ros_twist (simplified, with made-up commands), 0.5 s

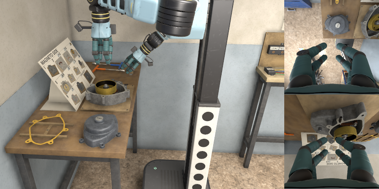R 319 -89 1005, 71 6 -70, -8 100 0, 20, tips 19 -18 131, 19 18 131, -19 18 131, -19 -18 131. L 345 318 1207, 0 0 -100, 0 -100 0, 23, tips 18 20 131, 19 -19 131, -19 -20 131, -19 20 131. Base. Camera 157 1164 1520, 5 -88 -47, -100 -6 0

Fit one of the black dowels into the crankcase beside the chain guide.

right_twist: {linear: {x: -0.015, y: 0.044, z: -0.052}, angular: {x: 0.00, y: 0.00, z: 0.00}}
right_gripper: {position: 0.020}
right_thumb: {thumb_x: 0.000, thumb_y: 0.000, thumb_z: 0.000}
right_index: {index_x: 0.000, index_y: 0.000, index_z: 0.000}
right_middle: {middle_x: 0.000, middle_y: 0.000, middle_z: 0.000}
right_ring: {ring_x: 0.000, ring_y: 0.000, ring_z: 0.000}
left_twist: {linear: {x: 0.000, y: 0.000, z: 0.000}, angular: {x: 0.00, y: 0.00, z: 0.00}}
left_gripper: {position: 0.023}
left_thumb: {thumb_x: 0.000, thumb_y: 0.000, thumb_z: 0.000}
left_index: {index_x: 0.000, index_y: 0.000, index_z: 0.000}
left_middle: {middle_x: 0.000, middle_y: 0.000, middle_z: 0.000}
left_ring: {ring_x: 0.000, ring_y: 0.000, ring_z: 0.000}
cmd_vel: {linear: {x: 0.000, y: 0.000}, angular: {z: 0.000}}
